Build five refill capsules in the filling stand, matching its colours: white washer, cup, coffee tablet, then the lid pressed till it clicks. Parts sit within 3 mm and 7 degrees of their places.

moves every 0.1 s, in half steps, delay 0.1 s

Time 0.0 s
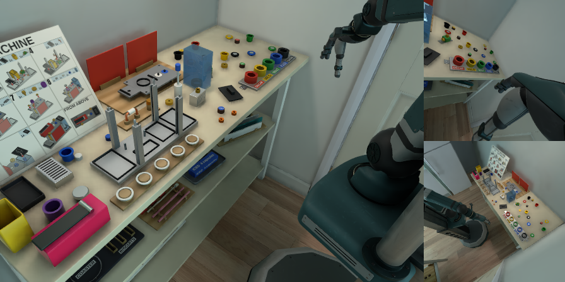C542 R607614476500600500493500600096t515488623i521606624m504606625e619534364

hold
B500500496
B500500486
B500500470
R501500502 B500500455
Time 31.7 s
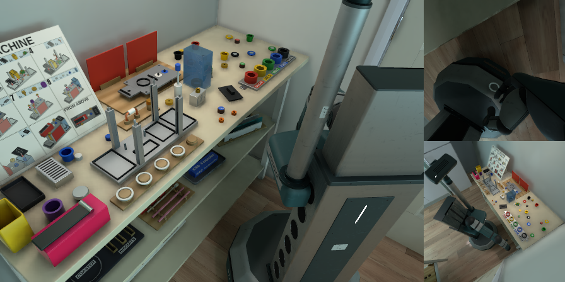C542 R621780498485508402501600508012t518528607i518565608m506544574e627664514

hold
R500508500e500508500
R500524500e500522500
R500540500e500538500
R500550500e499550498
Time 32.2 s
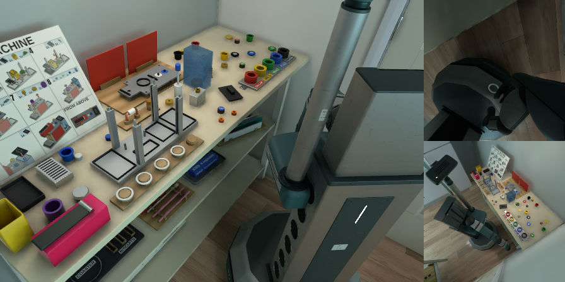C542 R621785498485509402501600508012t518528607i518565608m506544574e627669514

R500554500e499556496
R500550500e500550497
R500548500e499548498
R500544500e500544500
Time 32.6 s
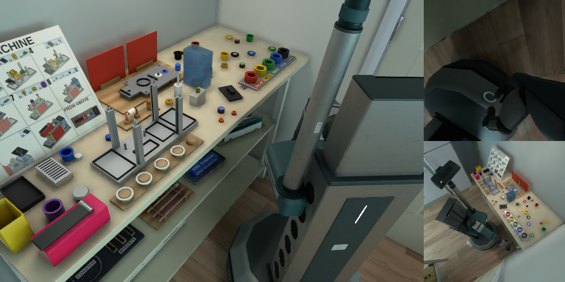C542 R621794498485509402501600508012t518528607i518565608m506544574e627677513

R500542500e500540500
R500540500e498538501
R500536500e500534503
R500524500e500520506
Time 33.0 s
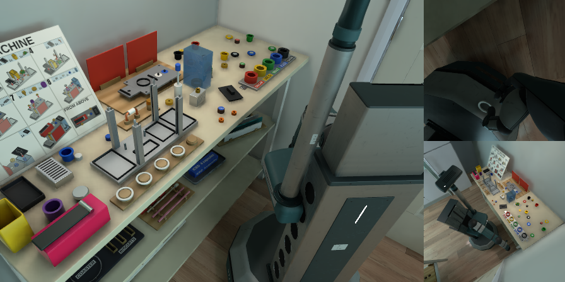C542 R621803498485509402501600508012t518528607i518565608m506544574e627686513

hold
hold
hold
hold
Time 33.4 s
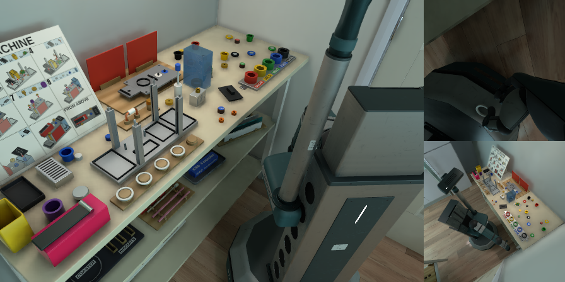C542 R621805498485509402501600509012t518528607i518565608m506544574e627689514

R500500500
R501502492
R503504473500502500500
R503504463500504500500t500501500i500499500
R501502467t500504499i500497499m500500498
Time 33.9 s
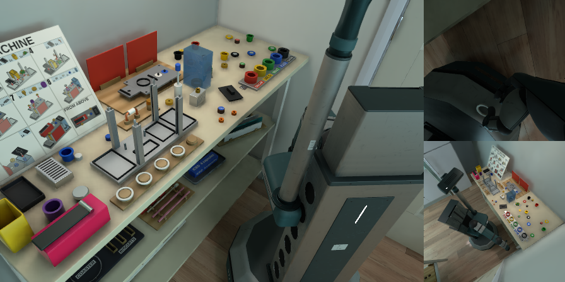C542 R621805496484508402501600508012t518528607i518565608m506544574e628689514

R497502479t500501500i500499500m500500499
R498500489t500503499i500497499m500500499
R499500493t500499500i500499500m500500501
R500500497t500502499i500498499m500500499
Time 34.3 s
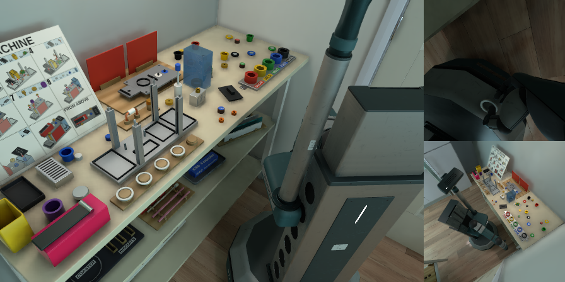C542 R621806490483509402501600509008t518531606i518563607m506544573e629687515

Rt500501501i500499501m500500501
Rt500501500i500499500
Ri500500501
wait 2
R499498498t500504501i501495500
hold
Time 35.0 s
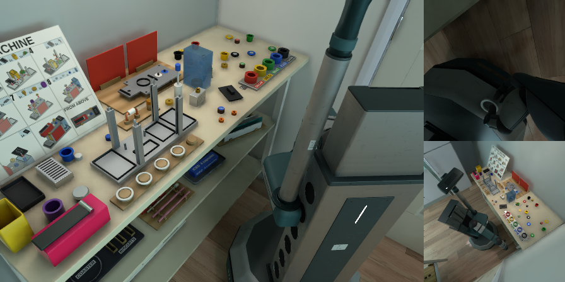C542 R621806490483509402501600509006t518532606i518562608m506543574e629687515

R500500500i500495500
Rt500503500i500495500
Ri500495500
Rt500498500i501495500
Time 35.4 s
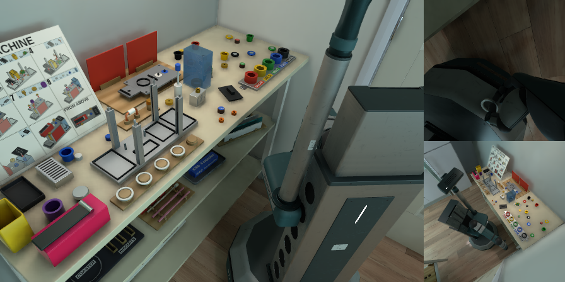C542 R621806490483509402501600509000t518536607i518556608m506543574e629687515

Rt500499499i500498499
Rt500502498i501496498m500500498
Rt501505497i501496497m500500497
Rm500500497
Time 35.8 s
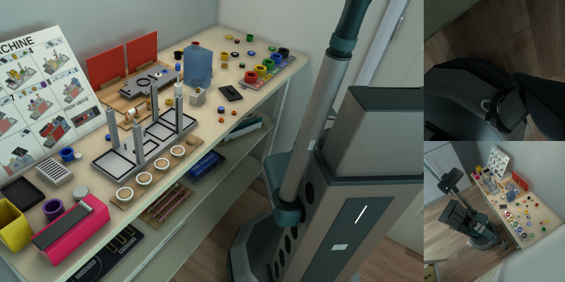C542 R621806490483509402501600509000t518537605i519552607m506543572e629687515

Rt500504499m500500497
Ri500497499m500500497
Rm500500497
Rm500500497
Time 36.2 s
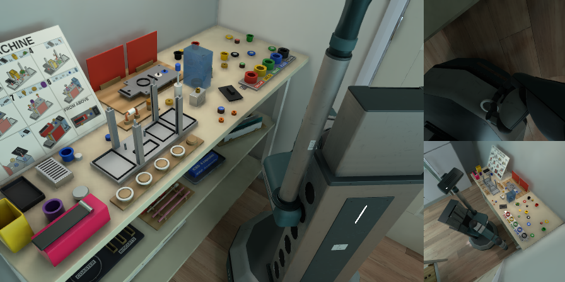C542 R621806490483509402501600509000t518537606i519552607m506544569e629687515

hold
R500498500i501496498m500500497
R500492500
R501486502t501504499m500500497
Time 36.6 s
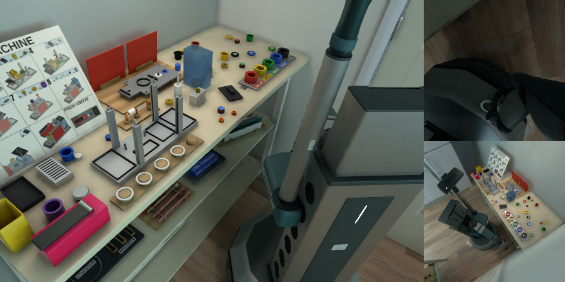C542 R621805490483509402501600509000t517537606i519552607m506544566e629687515

R501482504
R502474511504500499500
R504464523511500498500t501504498m500501499
R505460530517500498500
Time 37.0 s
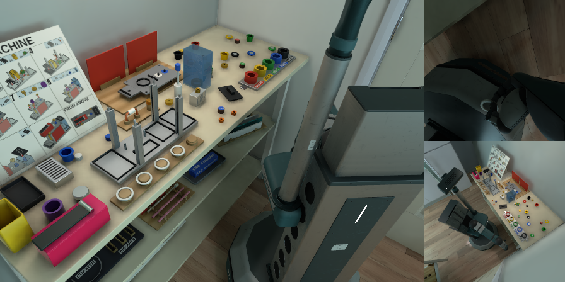C542 R621801492483511402502599511000t518538606i520552608m506544564e629682516

R503460531520500496500
R502470524519500497500
R502484511
hold
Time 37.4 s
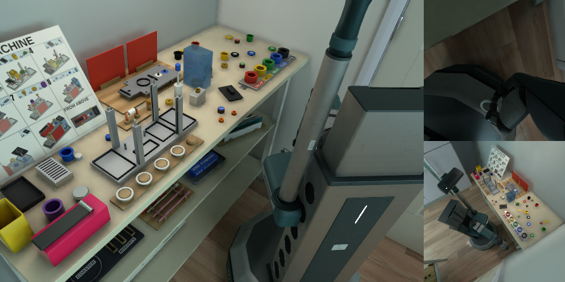C542 R622794497484524404504597524000t518538606i520552608m506545563e629669518

R500500500
R500500500500500500500
R500498500
R500490500e500490500
R500478500e500478500
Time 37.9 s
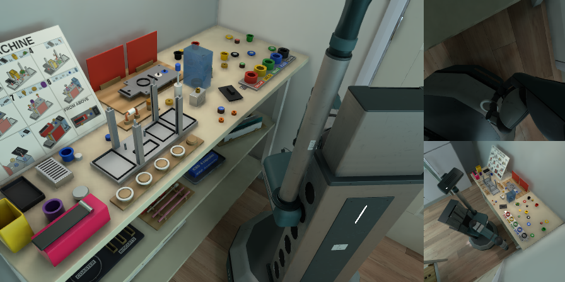C542 R622793497484524404504597524000t518538606i520552608m506545563e629667518

R500466500e500466500
R500456500e500456500
R500448500e500448500
R500450500e500450500
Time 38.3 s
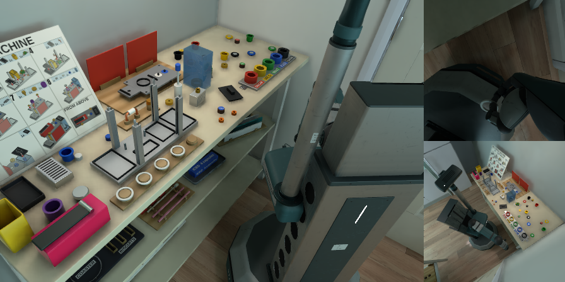C542 R622786497484524404504597524000t518538606i520552608m506545563e629661518

R500456500e500454500
R500462500e500460500
R500462500e500462500
R500462500e500462500
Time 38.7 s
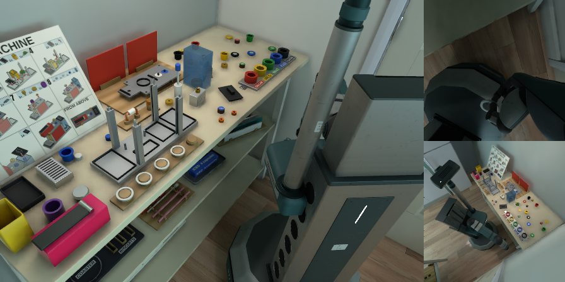C542 R622776497484524404504597524000t518538606i520552608m506545563e629649518

R500466500e499466498
R500462500e500464500
R500458500e500458500
R500458500e500458500
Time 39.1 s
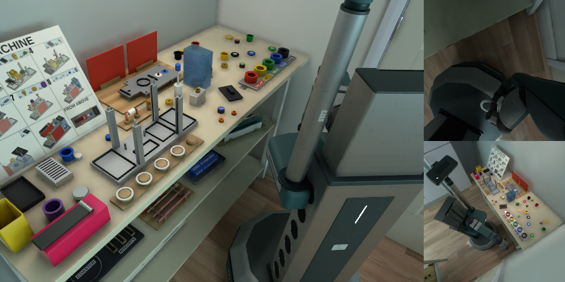C542 R622768497484524404504597524000t518538606i520552608m506545563e629641518

R500464500e500464500
R500466500e500466500
R500466500e500466500
R500468500e499468498
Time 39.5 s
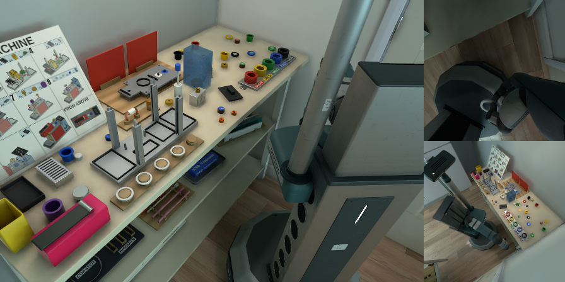C542 R622761497484524404504597524000t518538606i520552608m506545563e629636518

R500464500e500464500
R500462500e500462500
R500462500e500462500
R500466500e499466498
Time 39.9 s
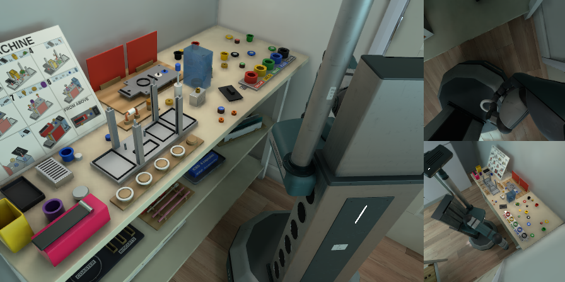C542 R622753497484524404504597524000t518538606i520552608m506545563e629626518

R500474500e500476497
R500486500
hold
hold
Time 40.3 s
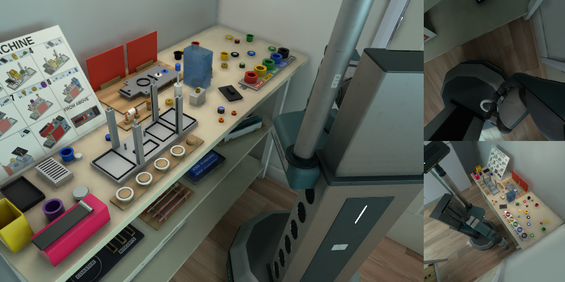C542 R622750497484524404504597524000t518538606i520552608m506545563e629623518

hold
hold
R500498500
R498486501503500500500
R500472503507500499500
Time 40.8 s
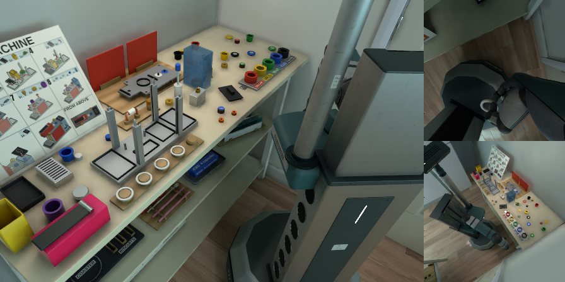C542 R622749497484524404504597524000t518538606i520552608m506545563e629623518

R500448506511500498500
R500428506514500498500
R499412508519500497500
R499406508519498497500
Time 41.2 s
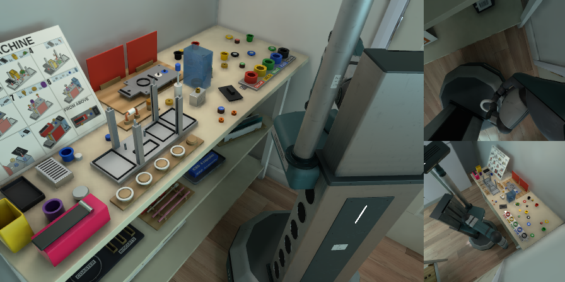C542 R622736499485535408506594535000t518538606i520552608m506545563e628604517

R499402508519498497500
R498402510519498497500
R497400508519498497500
R494402508519498497500
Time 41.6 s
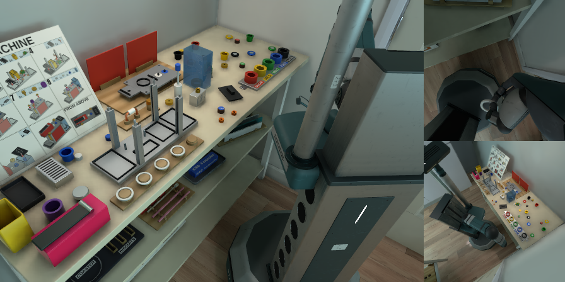C542 R621716501487548414507587548000t518538606i520552608m506545563e626580510

R491402508517496498500
R485404507514494498500
R481404506514492498500
R478404505513490500500
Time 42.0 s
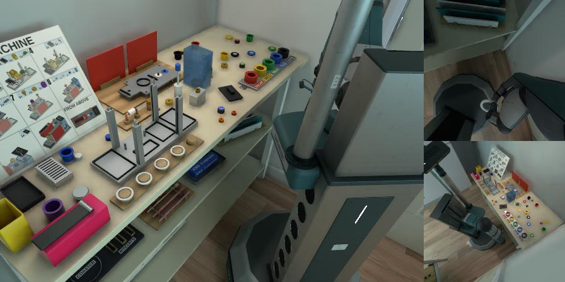C542 R619699502490558419507582557000t518538606i520552608m506545563e623564500

R478406505513490500500
R477406507513490500500
R475406505510490499500
R474408507508488501500
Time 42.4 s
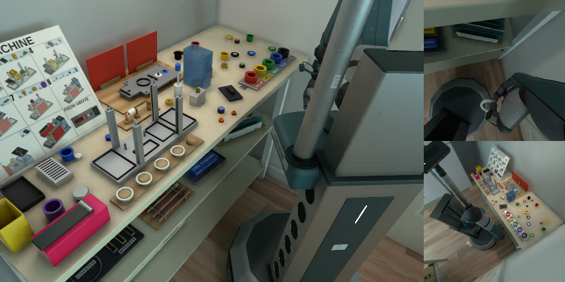C542 R614679504497566425503575566000t518538606i520552608m506545563e617548483

R470410508506488500500
R467410507503486500500
R463412506503486500500
R461414507503484500500
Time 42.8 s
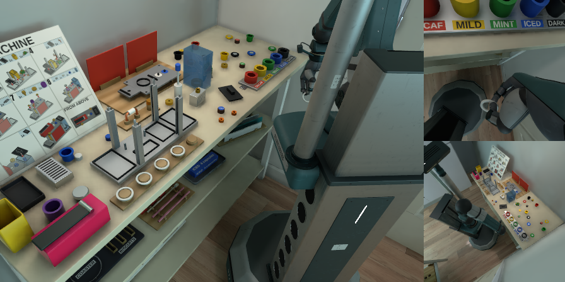C542 R607661505504570428497572569000t518538606i520552608m506545563e614538466

R457418508500484500500
R448422510500482500500
R437432512500478500500
R430440513500474500500
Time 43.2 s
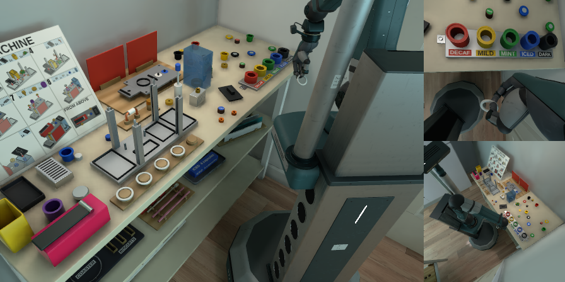C542 R597644507512571431488571570000t518538606i520552608m506545563e611535454

R424450516500474500500
R419458517500474500500
R415470518500474500500
R412482520500476500500
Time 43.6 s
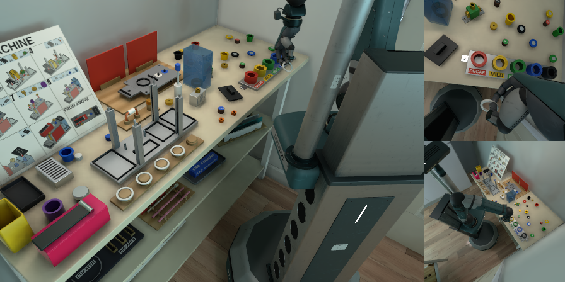C542 R578633511527571435473570566000t518538606i520552608m506545563e606535455

R411500519500478500500
R411514519500478500500
R418524518500480500500
R429528516500484500500
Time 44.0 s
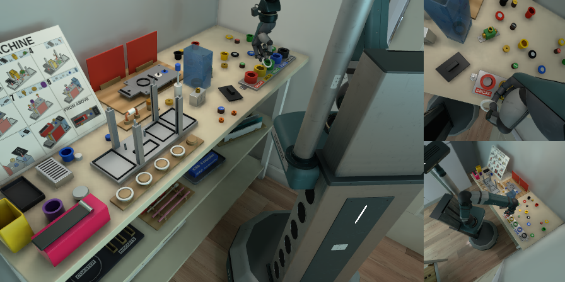C542 R562634514536571439464571561000t518538606i520552608m506545563e599538460

R449522512500490500500
R468516509500494500500
R485508505
hold
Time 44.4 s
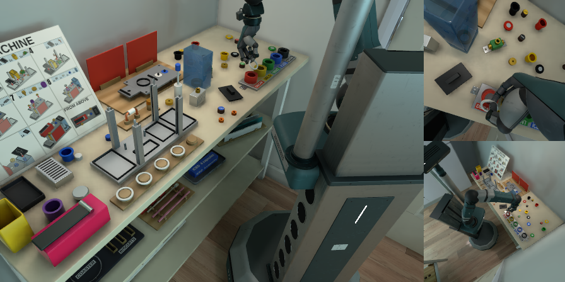C542 R552639517541570442460571558000t518538606i520552608m506545563e591542467

R501500502501500502500
hold
hold
R508516503500502500500
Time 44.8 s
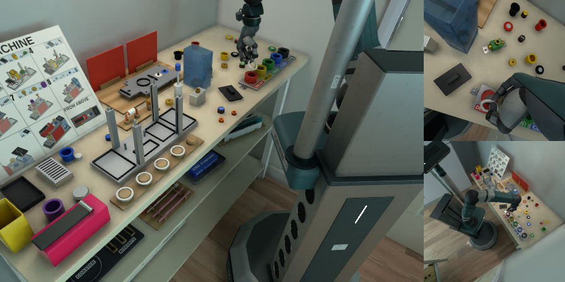C542 R552639517540571442459571558000t518538606i520552608m506545563e592542467

R512534505500504500500
R512536505
R504526502
R500516500
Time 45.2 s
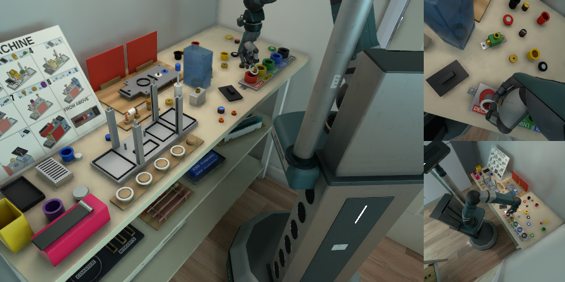C542 R554644518539571441461571559000t518538606i520552608m506545563e591543469

R499510498t501503499i500497499
R500504500t500501500i500499500
Rt500499500i500501500
Rt500497500i500503500
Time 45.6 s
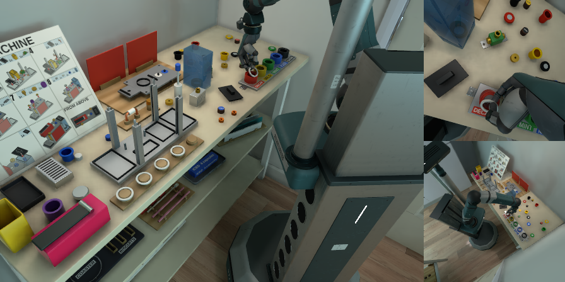C542 R554646518539571441461571559000t518537606i519552608m506545563e591544470

Rt500495499i500505499
Rt500493501i499509499m500499505
Rt500497501i499507500m500500506
Rt500500501m500501507
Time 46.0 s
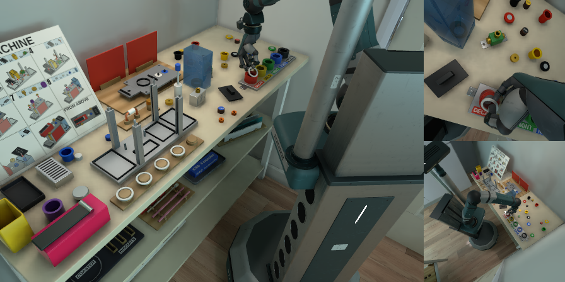C542 R554646518539571441461571559006t518531607i519560607m506544567e591544470

R500502500501500502500t500502500m500500506
R502502499512500508500m500499505
R502504499523500514500
R503502497530500519500
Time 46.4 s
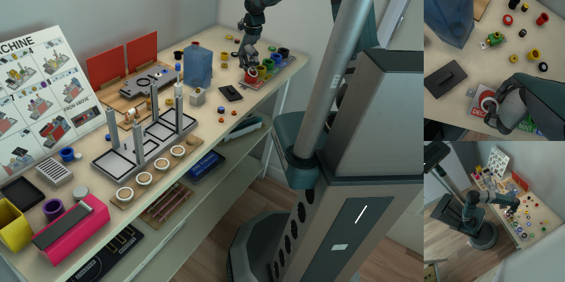C542 R554647518537575445458566562005t518533607i518561608m506543573e592543468

R502502499531500521500m500500501
R500502500531500521500
R498504501531500521500
R498504501531500521500
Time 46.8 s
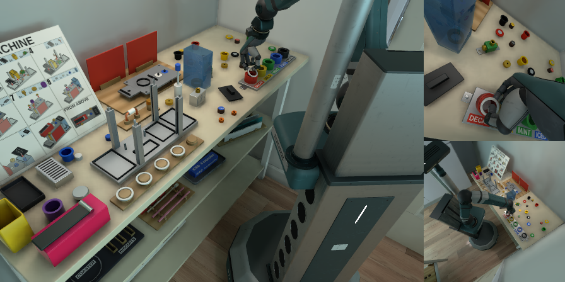C542 R554648518525590463450544574004t518533607i518562608m506543574e598538459

R498504501531500521500
R498504501530500519500
R498504504530500519500
R497504505531500521500
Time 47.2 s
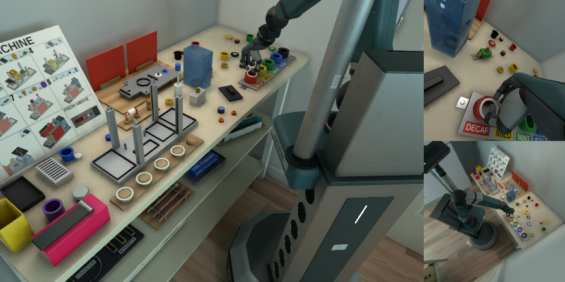C542 R553649520509599486445517582004t518533607i518562608m506543574e604535450

R497502505528500521500
R497496505519500513500
R500486503
R503466495
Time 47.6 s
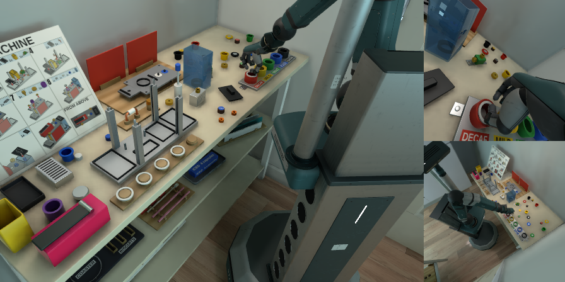C542 R552649521500600500444500583004t518533607i518562608m506543574e605534448

R508452488
R506464489
R503486495
hold
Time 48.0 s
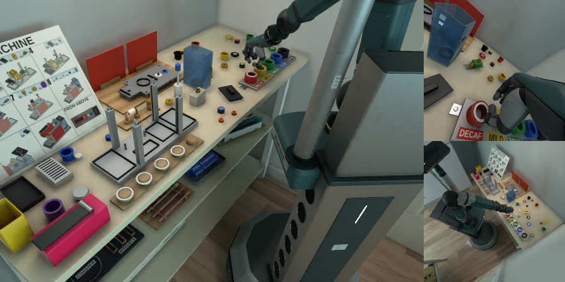C542 R553642520500600501444500583004t518533607i518562608m506543574e610533442

hold
R500494500
R501486502
R500476500
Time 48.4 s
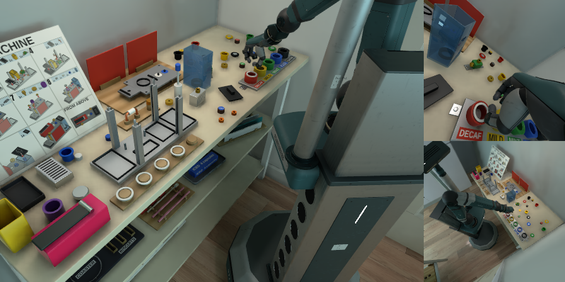C542 R553641520500600500444500583004t518533607i518562608m506543574e610533441

R500470500
R500472500
R500478500
R500488500
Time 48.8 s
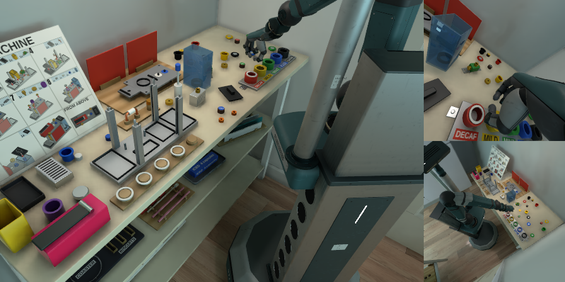C542 R553635520500600500444500583004t518533607i518562608m506543574e612532438

R500494500
hold
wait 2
Rt500496504i499504506m499500504
Rt500485514i499517515m499504522
